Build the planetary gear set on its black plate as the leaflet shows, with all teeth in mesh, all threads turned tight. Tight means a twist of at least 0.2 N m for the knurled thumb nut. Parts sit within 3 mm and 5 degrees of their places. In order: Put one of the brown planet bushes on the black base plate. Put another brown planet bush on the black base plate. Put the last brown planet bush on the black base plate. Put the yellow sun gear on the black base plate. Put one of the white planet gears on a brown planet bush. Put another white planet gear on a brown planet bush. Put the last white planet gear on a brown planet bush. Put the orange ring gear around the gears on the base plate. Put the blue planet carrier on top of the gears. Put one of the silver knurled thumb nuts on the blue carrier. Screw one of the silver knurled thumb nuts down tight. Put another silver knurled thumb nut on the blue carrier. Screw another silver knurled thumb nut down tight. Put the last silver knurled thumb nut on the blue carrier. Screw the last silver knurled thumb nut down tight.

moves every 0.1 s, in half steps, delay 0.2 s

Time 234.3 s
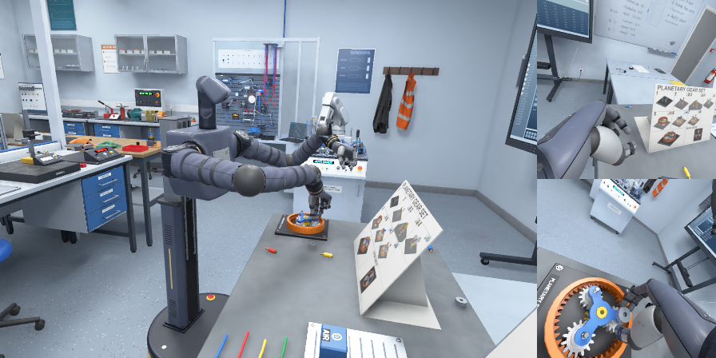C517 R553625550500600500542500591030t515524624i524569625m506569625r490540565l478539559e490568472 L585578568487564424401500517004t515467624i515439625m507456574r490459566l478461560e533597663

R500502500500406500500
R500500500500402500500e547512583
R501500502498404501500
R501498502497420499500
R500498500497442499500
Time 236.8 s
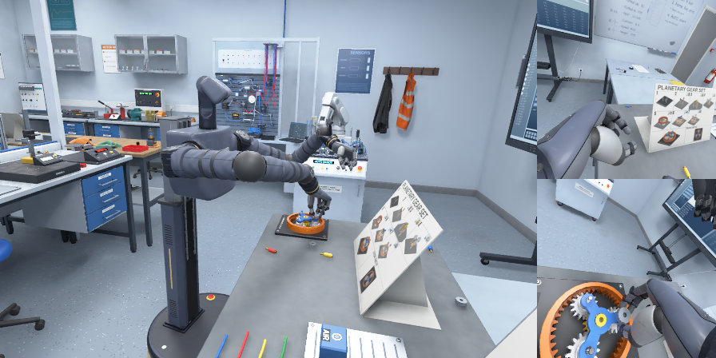C517 R553625551499600500583500556020t513530624i524565625m506565625r490541558l479540553e489559472 L585578569487564424401500517004t515467624i515439625m507456574r490459566l478461560e533597663

R500500500499594498500
R500498500500598500500t506510497i498492498m500496498r500501499l500501499
R499498503500598500500e543500572
R501500504500598500500m500499500r499501499e543494584
R502498506500598500500t508510498m500499500e540496588
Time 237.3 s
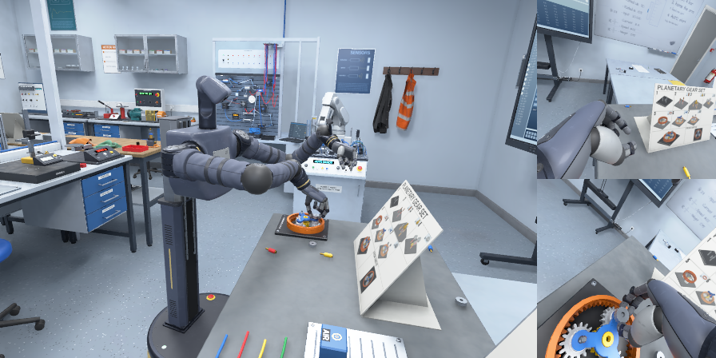C517 R553625549500600501596500471018t512530623i524565625m506561624r490542556l478542551e497567483 L585578568487564424401500517004t515467624i515439625m507456574r490459566l478461560e533598663

R503498508500594500500t510510498
R503498508498578501500i499494498m500499499r500501500
R503500503498556501500t510512497i499495498
R503500501500530500500t511512497
Rt508512497
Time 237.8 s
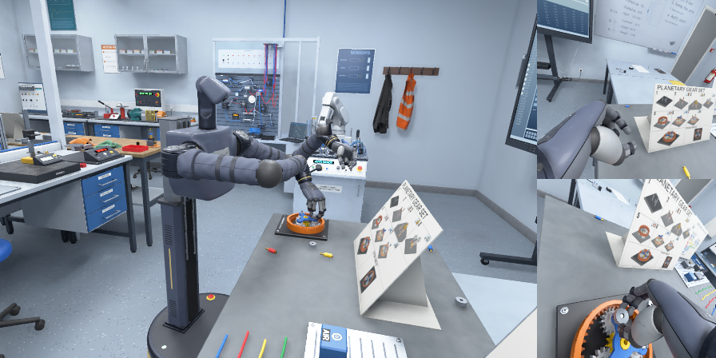C517 R553625550501600500548500413019t513528624i523564625m506561624r490543556l478542551e504570501 L585578569487564424401500517004t515467624i515439625m507456574r490459566l478461560e533598663

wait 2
R500500500
hold
R502500499
hold
Rt506510498i499495499
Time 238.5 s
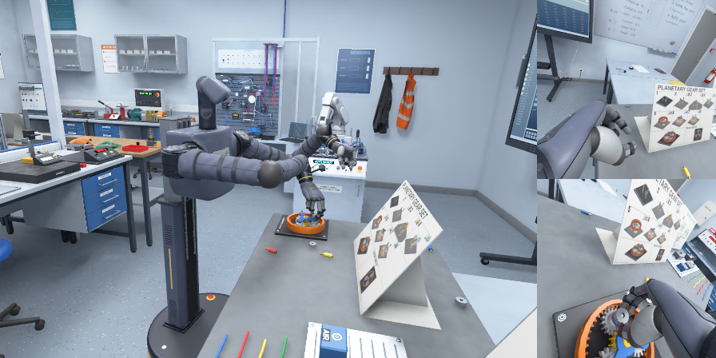C517 R552625550501600500545500411019t514529624i524565625m506561624r490543556l478542551e504570502 L585578568487564424401500517004t515467624i515439625m507456574r490459566l478461560e533598663

R504500499500496500500t503504499i500498500m500499500
R506500500501492502500t500499500i500501500m500501500
R504500501501478502500t500498500i500502500m500502500
R502502499501462502500t501498500i500504500m500504500
R502502499500438500500i500502500
R500500500500416500500e477480432
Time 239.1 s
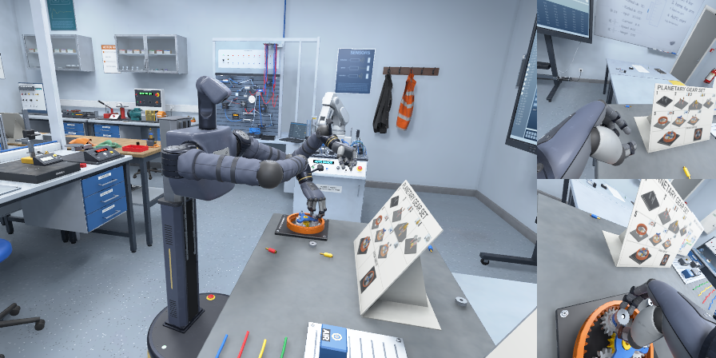C517 R553625550500600500559500419025t514526624i524567625m506563624r490543556l478542551e503569498 L585578568487564424401500517004t515467624i515439625m507456574r490459566l478461560e533598663

R497500499498404501500i500499500
R497500499500402500500
R497500499501402502500t500499500m500501500r500499501l500500501e460494425
R498500501501402502500i500501500m500502501r500498503l500498503
R498500501500408500500m500502501r500498503l500499503
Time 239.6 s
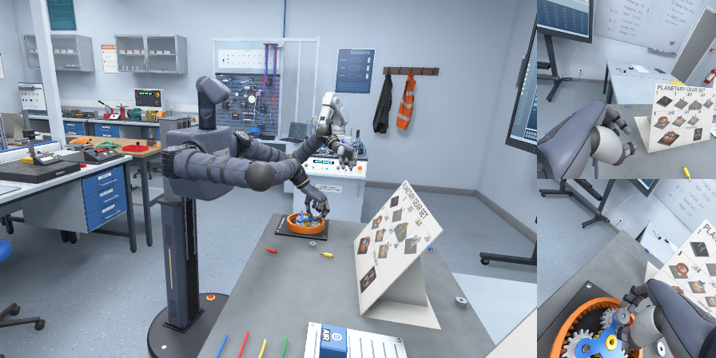C517 R553625550500600500600500493026t515525624i524567625m506565624r490543556l478542551e494566479 L585578568487564424401500517004t515467624i515439625m507456574r490459566l478461560e533597663

R499502498502416499500i500501500m500502501r500498503e474484465 Le502502499
R500500500503422501500r500500502l501500502
R502498499502426499500r500500502
R502498499502430499500
R501500497500430500500r500500502l500499501
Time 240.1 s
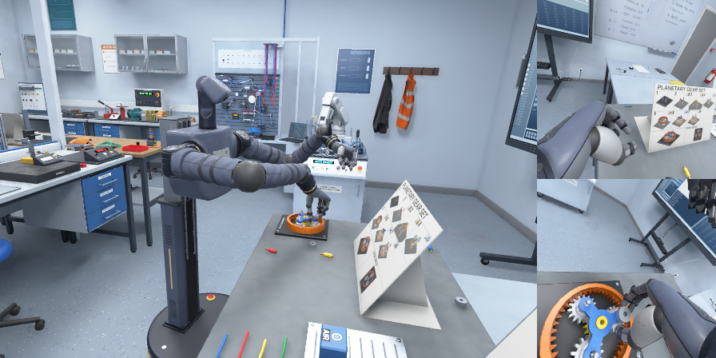C517 R553625550500600500574500567029t514524624i524569625m506568625r490541561l478541555e489564470 L585578568487564424401500517004t515467624i515439625m507456574r490459566l478461560e533597663

R500500500500426500500e512532517
R500500500500424500500
R501500502500416500500l501500501
R500500500498406501500
R500500500498402501500e545510584
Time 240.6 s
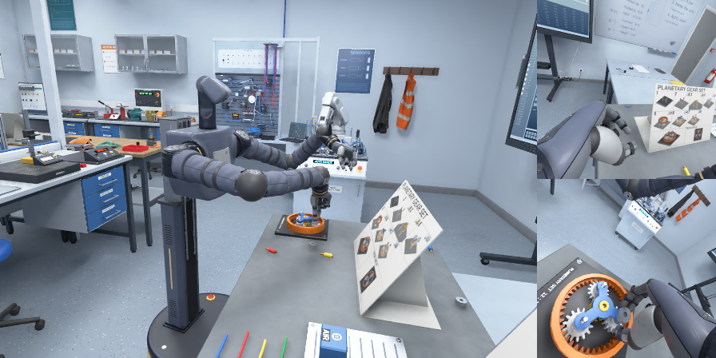C517 R553625550500600500511500599030t514524624i524569625m506568625r490541562l478540556e493573476 L585578568487564424401500517004t515467624i515439625m507456574r490459566l478461560e533598663

R500500500500404500500
R500500500500422500500
R500500500498442501500
R499498498497468499500r500500501l500500501
R499498498497490499500m501501500r500500502l500500502
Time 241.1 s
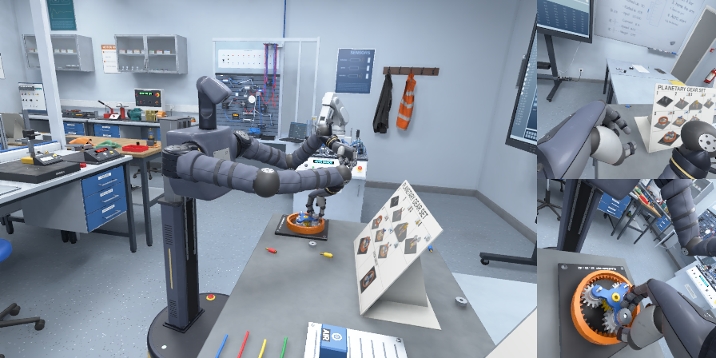C517 R553625550500600501438499578029t514524624i524569625m506568625r490541563l479540557e502575498 L585578568487564424401500517004t515467624i515439625m507456574r490459566l478461560e533598663

R499500498r500500502
Ri500501500r500500502
Rt501503500i500498500m500497500r500499502l500499501
R500500500500504500500t501505500i500496500m500496500
R500500500500510500500m500496500
R500500500500524500500t500504500i500496500m499500500e489496470
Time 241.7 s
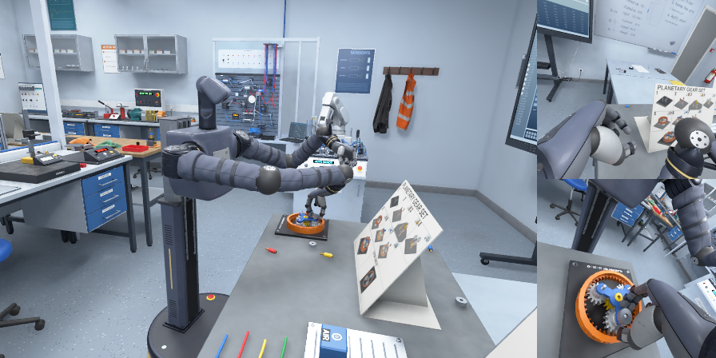C517 R553625550500600500435500576027t515526624i524568625m507568625r490540566l478539559e503575499 L585578568487564424401500517004t515467624i515439625m507456574r490459566l478461560e533598663

R500500500500542500500t500502499i500501500m500498499r500500499
R499502498500564500500t500507498i499499499m500497498r500500497l501501498
R499502498501586497500t501507498i499498499m500495498e461502410
R499500498501596497500t501507498i499496499r500500497l501501497
R499498498502596499500t502508498m500495499r500500497
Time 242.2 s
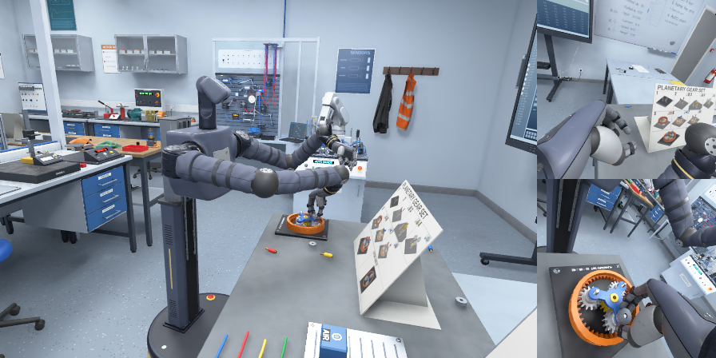C517 R553625550500600499470500596022t514530624i523565625m507567625r490540564l479539558e497575484 L585578569487564424401500517004t515467624i515439625m507456574r490459566l478461560e533598663

R502498499502588499500t503509498i499495499m500494499r500500497l500500498e468452446
R501500497502578499500m499493498r500500497l500500498
R499500498502572499500i499495499r500500497l500500498e484436480
R499500498502568499500l500501498
R497500499500564500500t505508498i499493498m500496498r500501498l500501498e499464503
